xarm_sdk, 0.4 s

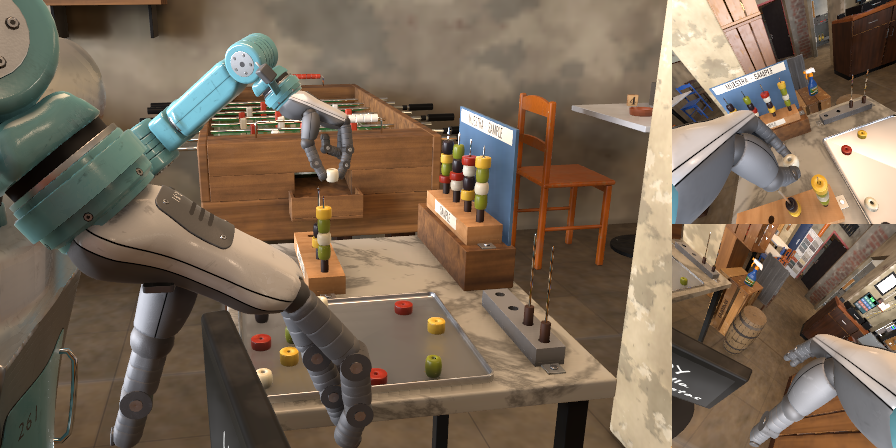R 431 -369 231, 0 0 -100, 100 0 0, 96, tips 15 -12 123, 21 106 124, 4 106 125. L 548 366 191, 9 -36 -93, -97 -24 0, 7, tips 16 -30 124, 16 -59 125, 7 -45 63. Base. Camera 457 -692 447, 9 95 -31, 100 -9 -1
right.set_servo_cartesian([430.5, -369.2, 231.2, 180.0, 0.0, 90.0])
right.set_gripper_position(850)
right.move_thumb(15.0, -12.0, 123.1)
right.move_index(21.2, 105.6, 124.3)
right.move_middle(4.0, 106.3, 125.3)
left.set_servo_cartesian([547.6, 365.9, 190.6, -179.9, -22.1, -76.2])
left.set_gripper_position(61)
left.move_thumb(15.5, -30.1, 123.9)
left.move_index(15.8, -58.9, 124.9)
left.move_middle(6.8, -45.1, 62.5)
base.move(0.0, 0.0, 0.0)

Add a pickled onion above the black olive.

right.set_servo_cartesian([430.6, -369.2, 231.2, 180.0, 0.0, 90.0])
left.set_servo_cartesian([527.4, 409.8, 194.0, -180.1, -21.9, -76.1])
left.set_gripper_position(0)
left.move_thumb(16.3, -43.5, 120.1)
left.move_index(17.7, -46.6, 120.9)
left.move_middle(6.8, -45.1, 62.4)
